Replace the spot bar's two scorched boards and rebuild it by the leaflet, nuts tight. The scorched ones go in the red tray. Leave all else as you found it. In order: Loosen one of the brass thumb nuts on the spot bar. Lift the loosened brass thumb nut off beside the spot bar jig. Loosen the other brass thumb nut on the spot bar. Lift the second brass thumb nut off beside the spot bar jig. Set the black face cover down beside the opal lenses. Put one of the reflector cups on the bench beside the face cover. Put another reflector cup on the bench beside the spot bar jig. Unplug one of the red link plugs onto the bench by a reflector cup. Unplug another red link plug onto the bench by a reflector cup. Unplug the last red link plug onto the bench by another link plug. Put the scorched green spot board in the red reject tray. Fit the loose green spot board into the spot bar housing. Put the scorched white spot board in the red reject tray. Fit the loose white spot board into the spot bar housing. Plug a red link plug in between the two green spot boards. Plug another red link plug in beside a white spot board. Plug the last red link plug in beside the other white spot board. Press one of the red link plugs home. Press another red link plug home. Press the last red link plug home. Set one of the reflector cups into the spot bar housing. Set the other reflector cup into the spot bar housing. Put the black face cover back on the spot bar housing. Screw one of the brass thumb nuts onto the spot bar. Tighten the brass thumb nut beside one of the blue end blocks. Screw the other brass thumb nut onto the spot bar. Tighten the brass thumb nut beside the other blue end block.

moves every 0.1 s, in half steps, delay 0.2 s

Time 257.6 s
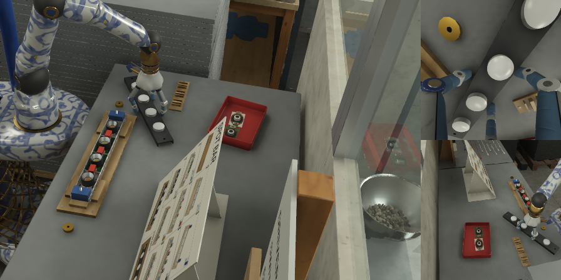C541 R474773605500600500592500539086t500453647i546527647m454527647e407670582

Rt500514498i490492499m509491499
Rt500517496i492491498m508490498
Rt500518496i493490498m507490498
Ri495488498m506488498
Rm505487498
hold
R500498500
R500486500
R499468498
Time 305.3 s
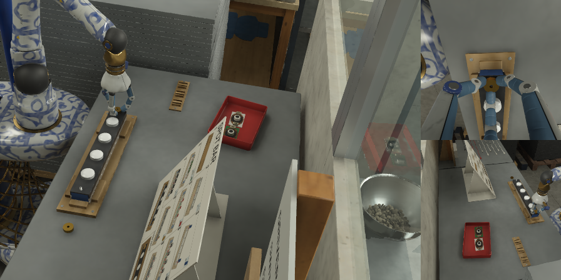C541 R449761582500600500569500428020t500482646i517509646m485509646e382665614

R502498499500604500500e516510537
R502498499499586498500
R502498499499566498500
R503498497500558500500i470487481m524485483
R503498497500554500500
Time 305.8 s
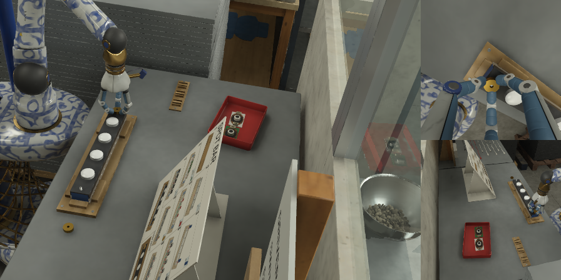C541 R449761583500600500488500401020t500482646i518508646m486510645e386667623

R503498497499542498500
R502498496499528498500i469489480m522482483e511506519
R502498496500522500500
R500498497500520500500t501522487i468491480m521479483
R499498498500518500500
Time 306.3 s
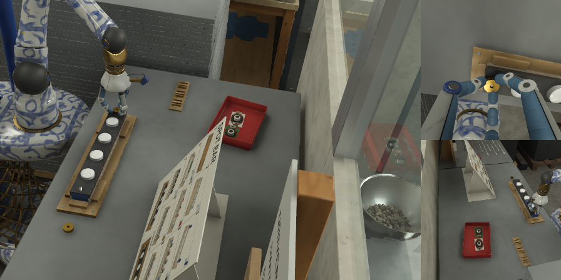C541 R449761583500600500453500412020t500482646i518506646m488512645e389669629

R499498498500520500500t501522488i469494481m522477482
R499496498500534500500
R499496498500548500500t501521488i468496481m520475482
R500498500500542500500e518518530
R500500500500500500500t501521488i467498481m519473481
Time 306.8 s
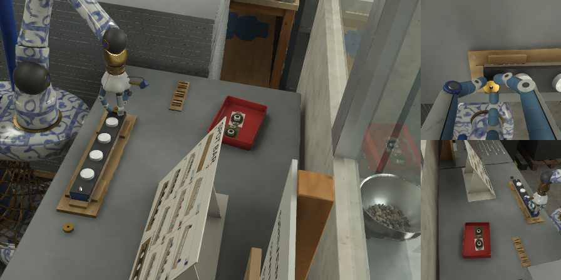C541 R449761583500600500431500427020t500483646i517503645m488514645e391670632

Rt501521488i467499481m519472481
Rt501521488i467499481m519471481
hold
Rt501521489i467499482m519471481
Rt501520489i468498482m520473481
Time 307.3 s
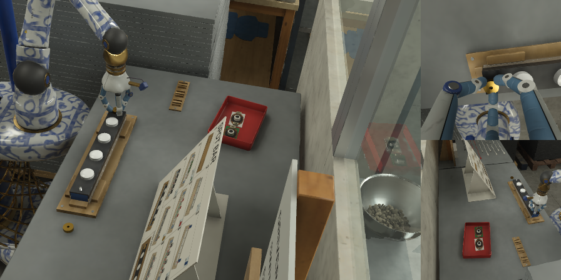C541 R450761582500600500428500430019t500484645i516505645m486513646e392672633

R497498500t501510496i484497493m512487493
Rt500500499i500499500m501500500
R498498501t500499500i501501500m499500500
R500498500t500499500i501502500m498500500
R500498500t500499500m498500500
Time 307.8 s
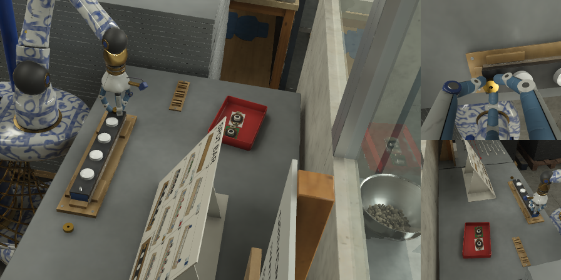C541 R449761582500600500428500430022t500481646i518504646m486514646e392672633

R500496500t500498499i501502499m497501499
R500486500t500491500i507508500m491502500
R499474498i508510500m492501500
R498468491500498500500t500493501i505507501m493500501
R497468481500492500500
R493474461500482500500
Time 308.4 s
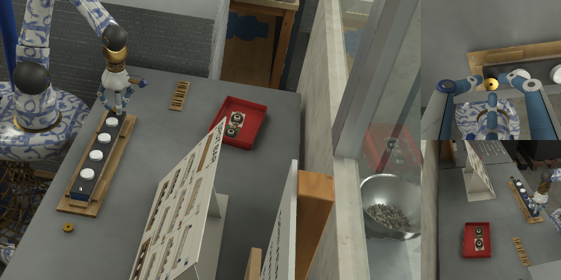C541 R449758582500600500428500431038t500473646i524512646m478516646e391672634

R490482440500470500500
R487490421500460500500
R486498407498450501500
R484502398498446501500
R482504394500444500500
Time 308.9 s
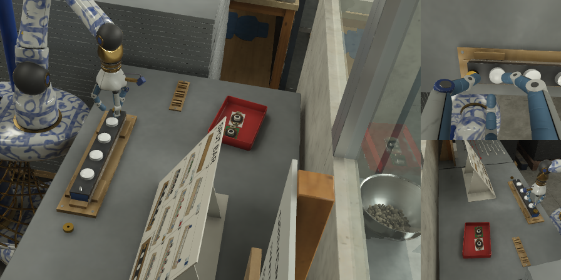C541 R448752572500600500441500419043t500471647i526515646m475515647e390668623

R481504395500444500500
R482504394497444500500
R482504394497444500500
R484504395497446500500e478512398
R484504395497446500500
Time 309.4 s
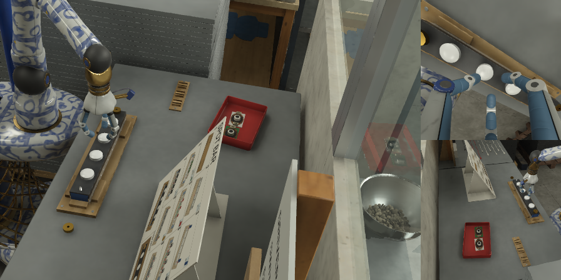C541 R443753542500600501493501400043t500471647i526515646m475515647e386664593

R482502394497444500500
R484504395498444501500
R482504394497444500500
R482504394497444500500e482544412
R484502395497444500500e485552415
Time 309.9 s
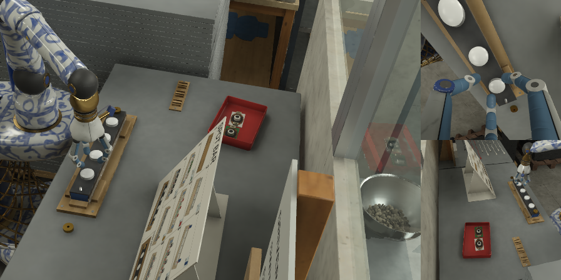C541 R439754513500600501543501410043t500471647i526515646m475515647e381670566

R485504397498444501500e493554421
R484506398498446501500e500558426
R486512407497450500500
R489520423497456500500
R492526441497466500500
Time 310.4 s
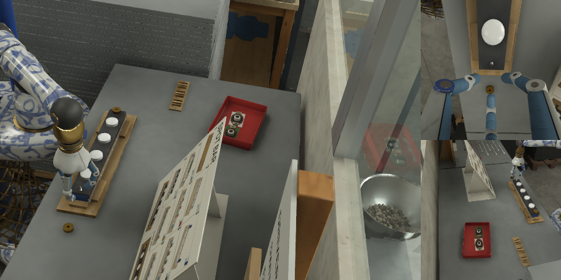C541 R434756485500600501583501444043t500471647i526515646m475515647e379684543

R494534463497476500500
R497536481497484500500
R500536494
R500528500
R500514500
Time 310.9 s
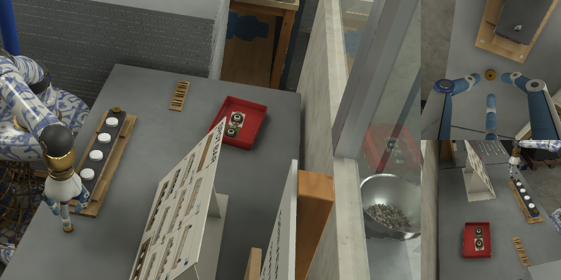C541 R432764471500600500595500470043t500471647i526515646m475515647e380695534

hold
hold
hold
R499508498
R497518497
R499524498
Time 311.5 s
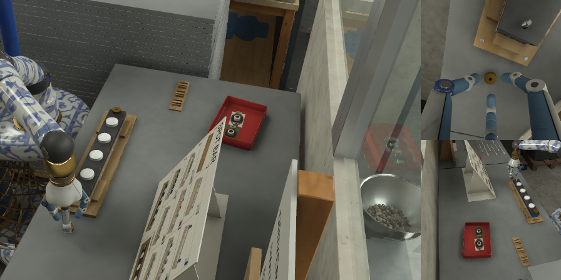C541 R432768471500600500595500470043t500471647i526515646m475515647e380695533

R500524500
R500520500e493510492
R498512501
hold
R500500500
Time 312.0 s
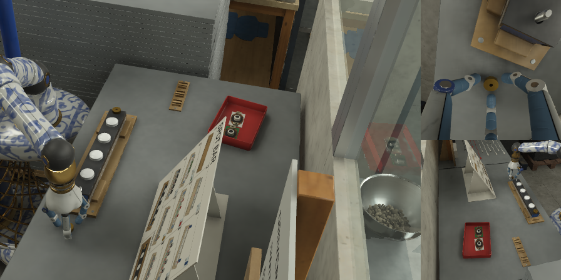C541 R432774471500600500595500470043t500471647i526515646m475515647e379697532

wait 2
R501500502t500503500i498499500m502498500
Rt500508500i493496500m507495500
Rt500512500i490495500m510493500
Rt500510500i490494500m510494500
Rt500505500i495498500m505497500
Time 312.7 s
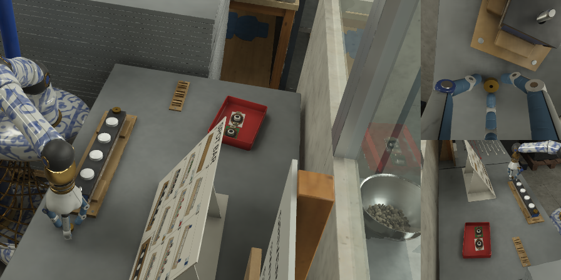C541 R432774471500600500595500470038t500474647i524513647m477514647e379698531

Rt500502499i497499499m503498498
Rt500507496i491495495m510494494
Rt500512494i485492492m515491491
R500496500t500514494i484491491m517490491
R500482500t500513494
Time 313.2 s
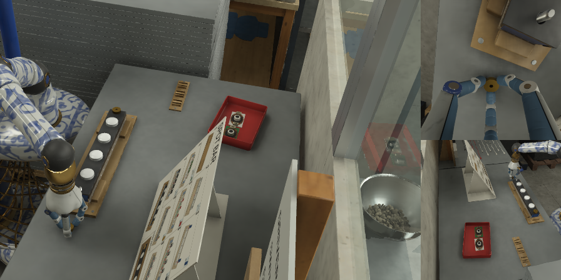C541 R432774471500600500595500470023t500481647i518510647m483510647e379698531

R500466500t500509496i489494494m511493494
R501450504500496500500
R503442513500484500500
R508444525500448500500
R512454535501414502500t500510496i488492494m513492494e486488512
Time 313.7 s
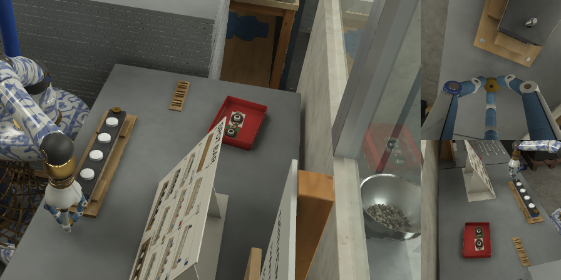C541 R432768471500600500596500471022t500482646i517510646m484509646e379696533

R512466542501398502500t500511495i486491493m515491493e479490510
R515474548500394500500t500513494i485490491m516490491e478490511
R516480552500394500500e478490511
R516484555500394503500i484491492e478494508
R516488555501396502500e478498505
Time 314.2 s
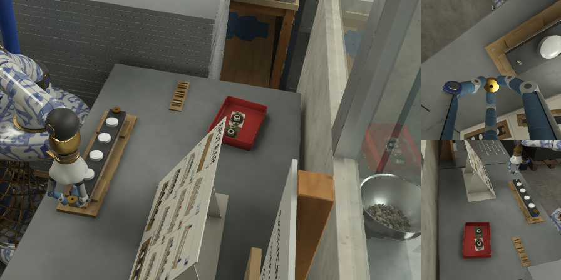C541 R435756481500600500590500544021t500482646i517510646m484509646e375691537

R517492554501398502500e480502501
R515498548500406500500e482506497
R514504541500420500500
R508514525502448499500
R503522510503476500500
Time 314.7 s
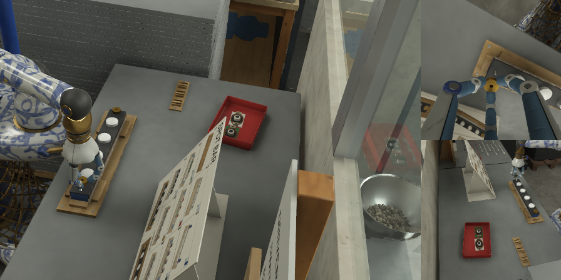C541 R439753495500600499516501599021t500482646i517510646m484509646e370691538

R500516503t500511495i487492493m513492493
Rt500509496i489494495m510493495
hold
R500500500500500500500
R499500498
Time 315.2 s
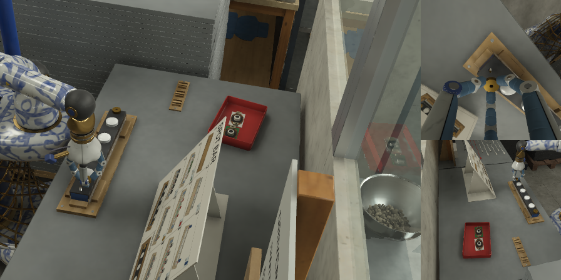C541 R440757499500600500491500600022t500482646i517510646m484509646e368692537

R492500494
R485500489
R484502487
R488502489
R492504494
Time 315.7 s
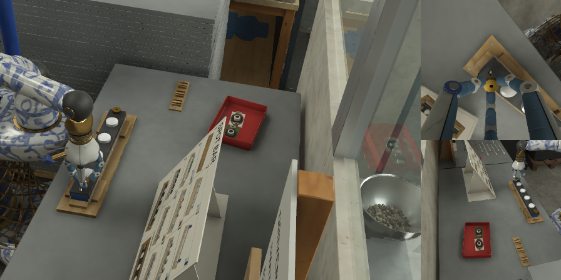C541 R438757497500600500491500600022t500482646i517510646m484509647e368693537

R496506498
R499508498
R500508500
R500508500
R500506500
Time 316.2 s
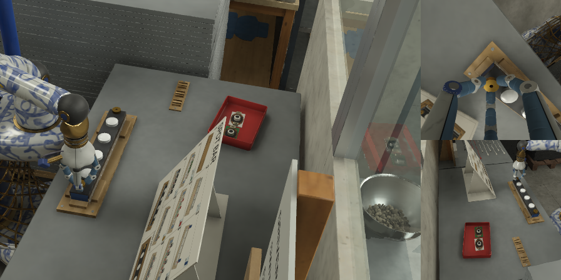C541 R436759496500600500491500600022t500482646i517510646m484509647e366693536

hold
R501500502t500510495i489493494m512493494
hold
hold
R500502500500542500500t500509496i489493495m510494495
R500502500500586500500e509478516
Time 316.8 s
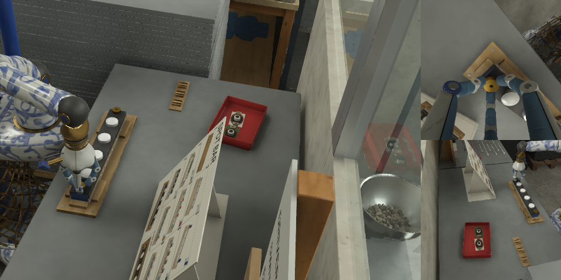C541 R436760496500600500491500600022t500482646i517509646m484509646e366694536

R498502501500602500500t500510495i488494494m510492494
R498504501500604500500t500512495i486494494m512492494
R500504503500604500500t500513494i485493492m514491492
R498504501500604500500t500514494i485492492e518478521
R498502501500604500500m515491492
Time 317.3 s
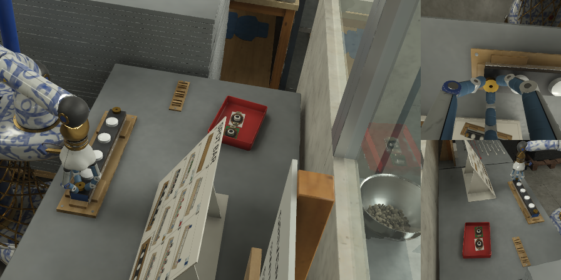C541 R436760496500600500557500582022t500481646i517509646m484509646e369688540

R500502503502604499500
R500504503502604499500
R501502502500602500500e518484518
R501502502500602500500
R501504502502604499500
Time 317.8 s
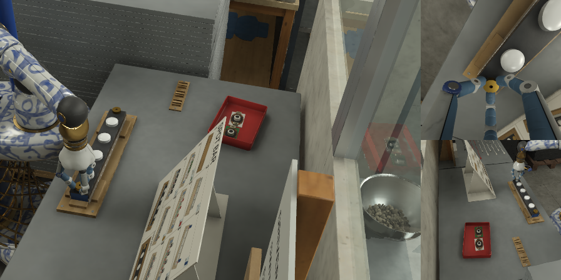C541 R436760495500600500599500489021t500482646i517509646m484509646e375682547

R503502503502604499500
R503502503500604500500e519490516
R503502503499604498500
R501502502500602497500
R503502500502604499500
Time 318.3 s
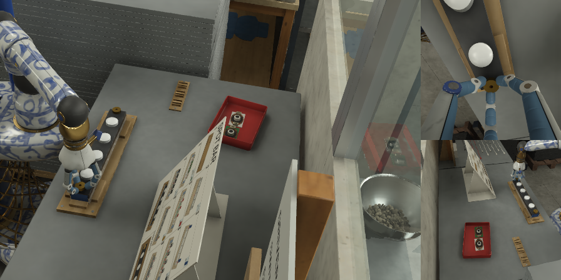C541 R436761496500600500547500412021t500482646i517509646m484509646e381678552

R503502500502604499500
R503502500500602500500e516494510
R503502500500604500500
R503502500500604500500
R502502499499604498500
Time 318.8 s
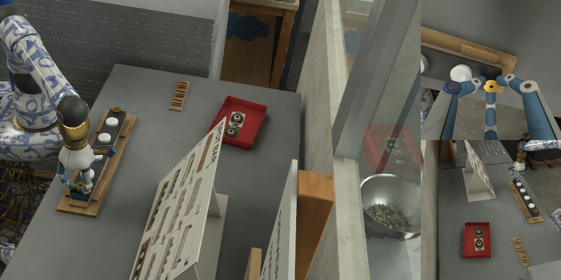C541 R436761496500600500455500411021t500482646i517509646m484509646e386676556

R502502499499604498500e512498508
R502502499500604500500
R502502499500604500500
R502502499500596500500
R499502498500560500500
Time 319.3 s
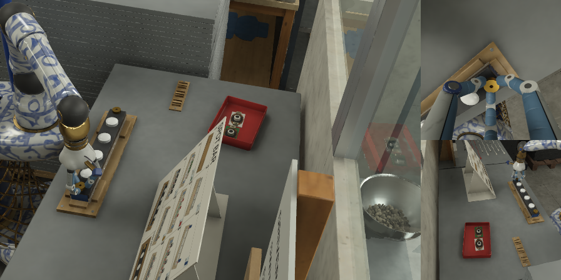C541 R436761496500600500401500488021t500482646i517509646m484509646e390675559

R499502498500522500500
hold
hold
R499502498500496500500t500507497i492496497m507494496
R499500498500492500500t500501500i499500500m501500500
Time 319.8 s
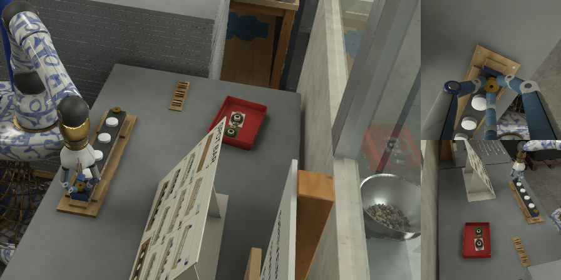C541 R436761496500600500403500525021t500482646i518509646m484509646e392674560

R499498498t500499500i501500500m499501500
R500498500498492501500t500499500i501501500m499501500
R500498500498476501500t500498499i502501499m499501499
R500500500500454500500t500498499i502501499m498501499e488502492
R499500498500424500500t500497500i503501500m498501500
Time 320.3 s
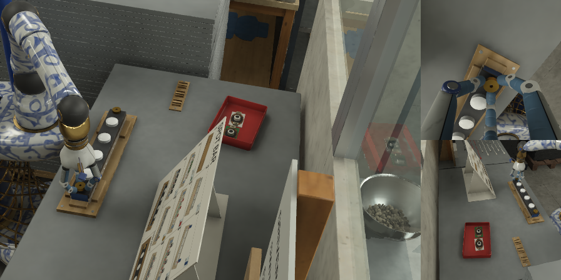C541 R436760496500600500402500520025t500480647i519510646m482510647e392674560

R499500498500400500500t500498500
R501500502500390500500t500498500i500500501m498501500
R500500500500390500500e481506487
R500500500500388500500i499500500m499501500
R500500500498388501500i500501500
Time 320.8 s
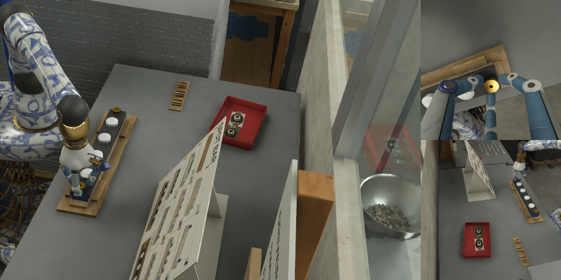C541 R436760496500600500414500449031t500477646i522512646m480511646e389675558

R500500500498388501500e481506484
R500500500501388502500
R499500498501390502500
R500500500500390500500e478510484
R500500500500388500500
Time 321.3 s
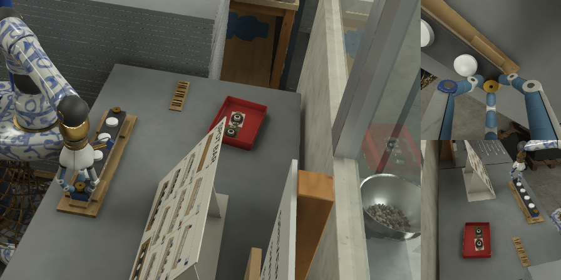C541 R436760496500600500511500401032t500476646i521512646m479512646e384676554

R500500500500388500500
R501500502498388501500e477514480
R500500500498388501500
R499500498500390500500
R500500500501388502500e476522476
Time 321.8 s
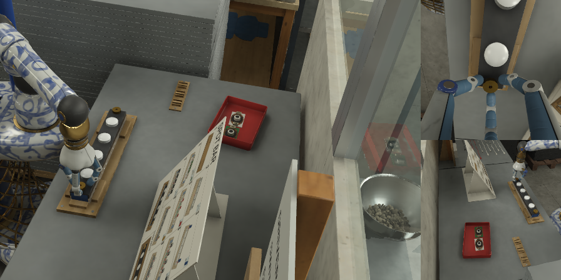C541 R436760496500600500592500460032t500476646i521512646m479512646e378679550

R500500500498388501500
R500500500498388501500e475524474
R501500502500390500500
R500500500501390502500
R500500500498388501500e479530473
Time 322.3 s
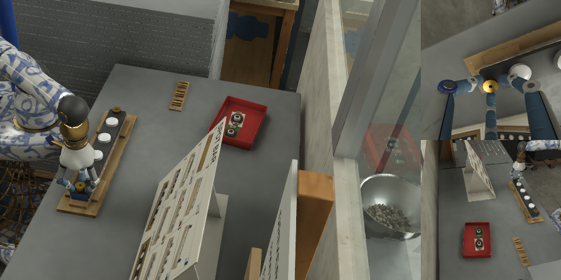C541 R436760496500600500581500559032t500476646i521512646m479512646e372685544

R500500500500390500500
R498500501500388500500
R500500500498388501500
R500500500498388501500e485536473
R500502500500398500500
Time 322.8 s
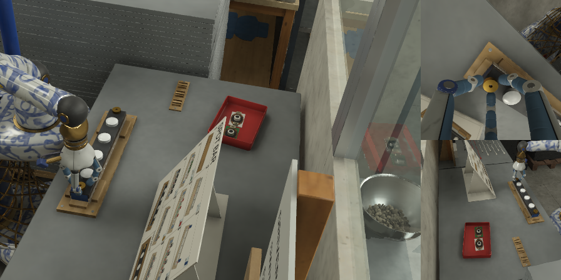C541 R436760496500600500500500600032t500476646i521512646m479512646e366692537

R500502500500436500500
R501500502500476500500
hold
hold
R500500500500506500500t500501500i498499500m501499500
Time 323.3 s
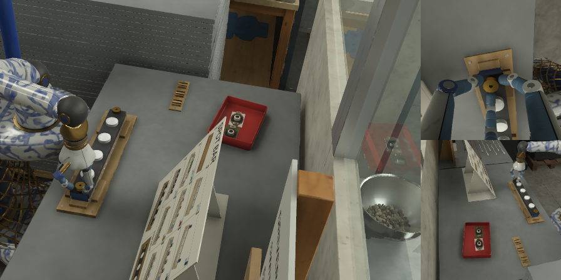C541 R436760496500600500435500576032t500476646i521512646m479512646e364699532

R500500500500508500500t500504500i496498500m503498500
hold
R500498500500504500500t500504500i496498500m503498500
R500498500500522500500t500504500i496497500m503498500
R500500500500546500500t500499500i500499500m504498500
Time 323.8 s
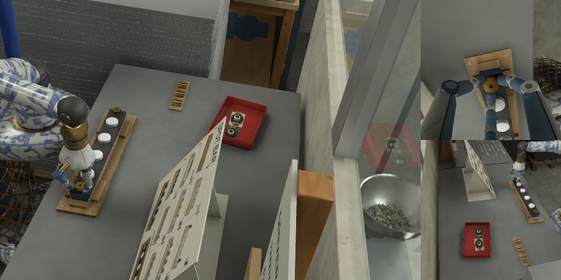C541 R436760496500600500438500578026t500480646i518511647m482511646e364699532

R500500500500576500500t500502499i496498498m503498499e509480513
R500500500500600500500t500507496i489495494m508494495
R500500500500610500500t500512495i484493492m513491492
R500498500500612500500t500513494i483492491m514490491
R498498501502612499500i484492492m513491493e517474523
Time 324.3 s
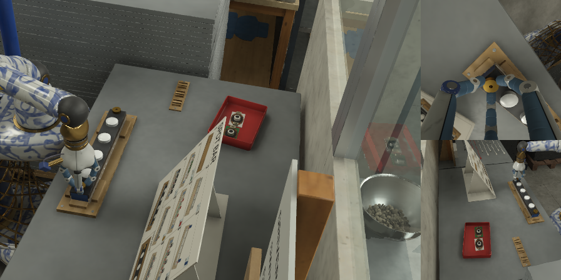C541 R436761496500600500496500600022t500481646i517509646m484510646e366694536

R498498501502612499500t500512495
R498498501500610500500
R501498502500610500500m515492492
R501498502500612500500e521478521
R500498500500612500500
